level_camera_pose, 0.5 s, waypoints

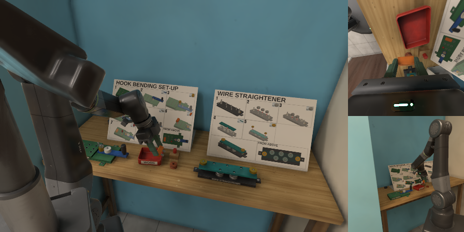R -61 561 714, 36 93 0, 24 -10 96, 43. Base. Camera 659, 1 50 87, 100 -1 0
R485640429536593500524490596043 B500500500

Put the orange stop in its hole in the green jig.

R439632441498597524525478594033
